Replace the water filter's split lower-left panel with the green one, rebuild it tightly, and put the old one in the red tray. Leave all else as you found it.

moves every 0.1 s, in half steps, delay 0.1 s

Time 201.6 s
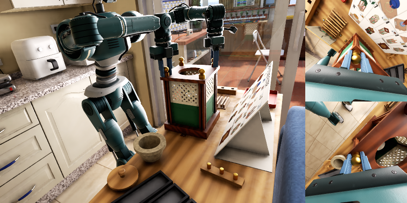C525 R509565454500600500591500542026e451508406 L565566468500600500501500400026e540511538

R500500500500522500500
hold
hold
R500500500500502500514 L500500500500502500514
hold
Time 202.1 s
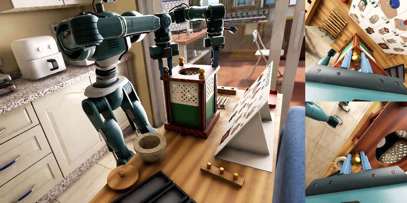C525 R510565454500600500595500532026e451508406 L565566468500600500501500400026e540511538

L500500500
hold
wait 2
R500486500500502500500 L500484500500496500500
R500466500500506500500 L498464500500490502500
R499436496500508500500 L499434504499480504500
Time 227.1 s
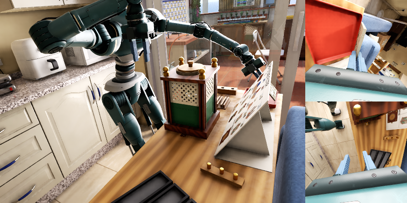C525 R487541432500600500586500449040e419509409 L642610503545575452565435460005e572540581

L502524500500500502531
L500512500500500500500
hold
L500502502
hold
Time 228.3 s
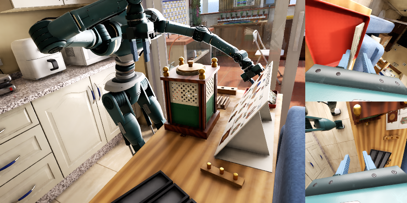C525 R487541432500600500586500449040e419509409 L642618504545576452566436460036e571544579

L484534510
L487530507
L489524506
L487520507
L488510509
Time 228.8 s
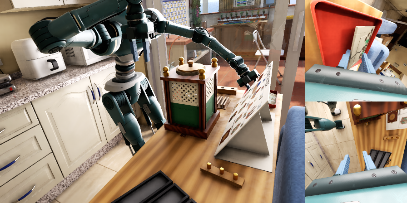C525 R487541432500600500586500449040e419509409 L638626506545576452566436460036e570547580

L486502509
L486496509
L486490511
L482472512
L480450513
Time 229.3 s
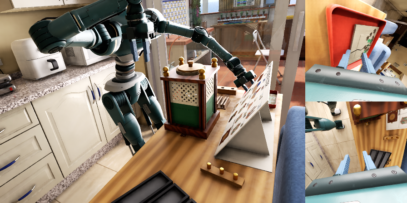C525 R487541432500600500586500449040e419509409 L634627508545576452565436460036e570546585

L477436515
L473434516
L468432521
L460428525
L450424532
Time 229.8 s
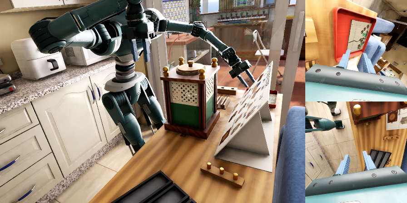C525 R487541432500600500586500449040e419509409 L627611512545575452566436460036e571538598

L443420537e486460567
L441420540e482460565
L443426537e478466560
L453444529e481474545
L471464517
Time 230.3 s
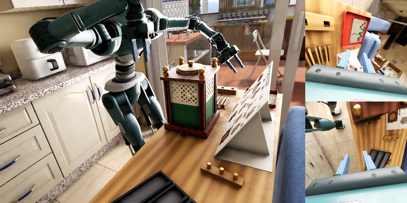C525 R487541432500600500586500449040e419509409 L611589522545575452566436461036e565527618

L485482507
hold
hold
hold
hold
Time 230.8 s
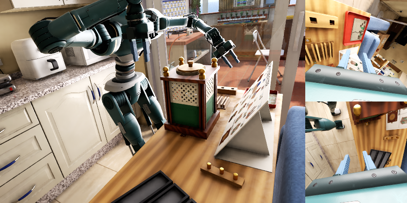C525 R487541432500600500586500449040e419509409 L608585524545576452566436460036e564526620

hold
hold
hold
hold
hold
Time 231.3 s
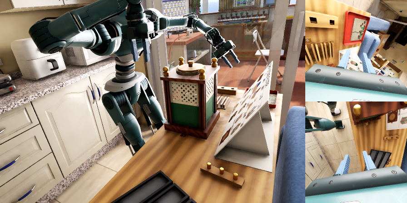C525 R487541432500600500586500449040e419509409 L608586524544576452566436460036e564526620

done
